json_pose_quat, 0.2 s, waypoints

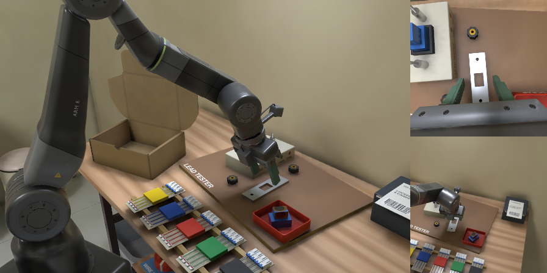R 471 -317 59, 36 -11 -93, -31 -95 0, 57. Camera -302 -662 573, 75 50 -43, 54 -84 -5
{"arm": {"position": [0.471, -0.317, 0.059], "rotation": [0.028, 0.969, -0.156, 0.190], "gripper": 0.057}}

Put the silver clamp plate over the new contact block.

{"arm": {"position": [0.470, -0.316, 0.056], "rotation": [0.030, 0.969, -0.157, 0.187]}}
